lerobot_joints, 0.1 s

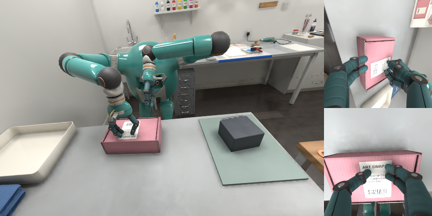R joints 135 45 -92 74 -71 86 -33, 596 -65 890, 1 0 -100, -3 -100 0, 30, tips 0 -24 146, 12 23 147, -12 24 147. L joints 136 55 -77 130 -108 89 104, 481 25 946, 62 -9 -78, 78 -2 62, 46, tips 0 32 145, 12 -31 146, -12 -31 146. Torso joints 330. Base. Camera 1035 121 1293, -83 -6 -56, 0 100 -9
{"right_j1.pos": 134.9, "right_j2.pos": 45.5, "right_j3.pos": -92.0, "right_j4.pos": 73.6, "right_j5.pos": -70.7, "right_j6.pos": 86.4, "right_j7.pos": -33.1, "right_grip.pos": 24, "right_thumb_x.pos": 0.0, "right_thumb_y.pos": -24.0, "right_thumb_z.pos": 145.7, "right_index_x.pos": 11.5, "right_index_y.pos": 23.5, "right_index_z.pos": 146.6, "right_middle_x.pos": -11.5, "right_middle_y.pos": 23.6, "right_middle_z.pos": 146.6, "left_j1.pos": 135.6, "left_j2.pos": 55.2, "left_j3.pos": -77.4, "left_j4.pos": 130.0, "left_j5.pos": -108.0, "left_j6.pos": 88.8, "left_j7.pos": 103.5, "left_grip.pos": 36, "left_thumb_x.pos": 0.0, "left_thumb_y.pos": 31.8, "left_thumb_z.pos": 145.5, "left_index_x.pos": 11.5, "left_index_y.pos": -30.9, "left_index_z.pos": 146.5, "left_middle_x.pos": -11.5, "left_middle_y.pos": -30.8, "left_middle_z.pos": 146.3, "t1.pos": 330.4, "forward.pos": 0.0, "left.pos": 0.0, "turn_left.pos": 0.0}

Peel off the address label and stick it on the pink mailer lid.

{"right_j1.pos": 134.5, "right_j2.pos": 45.0, "right_j3.pos": -92.3, "right_j4.pos": 73.2, "right_j5.pos": -70.8, "right_j6.pos": 86.3, "right_j7.pos": -33.2, "right_grip.pos": 29, "right_thumb_x.pos": 0.0, "right_thumb_y.pos": -30.0, "right_thumb_z.pos": 147.4, "right_index_x.pos": 11.5, "right_index_y.pos": 23.1, "right_index_z.pos": 147.2, "right_middle_x.pos": -11.5, "right_middle_y.pos": 23.3, "right_middle_z.pos": 146.5, "left_j1.pos": 133.9, "left_j2.pos": 66.7, "left_j3.pos": -73.2, "left_j4.pos": 128.5, "left_j5.pos": -96.7, "left_j6.pos": 83.9, "left_j7.pos": 90.8, "left_grip.pos": 36, "left_thumb_x.pos": 0.0, "left_thumb_y.pos": 32.7, "left_thumb_z.pos": 145.4, "left_index_x.pos": 11.5, "left_index_y.pos": -31.0, "left_index_z.pos": 146.4, "left_middle_x.pos": -11.5, "left_middle_y.pos": -30.9, "left_middle_z.pos": 146.2, "t1.pos": 331.1, "forward.pos": 0.0, "left.pos": -0.1, "turn_left.pos": 0.0}
